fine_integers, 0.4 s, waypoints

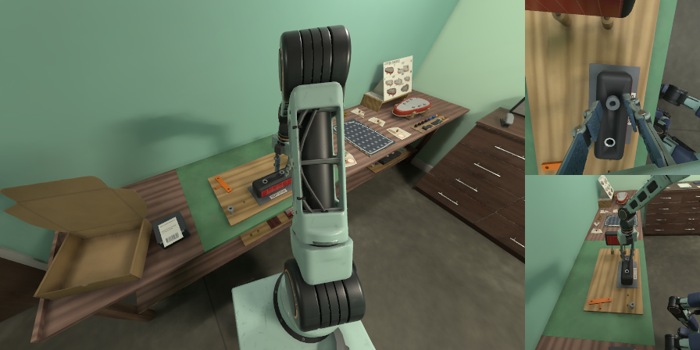R 520 -127 115, 0 0 -100, -83 -56 0, 41. Base. Camera -4 114 698, 65 -18 -74, -27 -96 0
52035,-12734,11454,-27742,14692,-39,4086,0,0,0

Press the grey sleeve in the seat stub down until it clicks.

52043,-12734,11315,-27744,14687,-43,988,-16,19,0
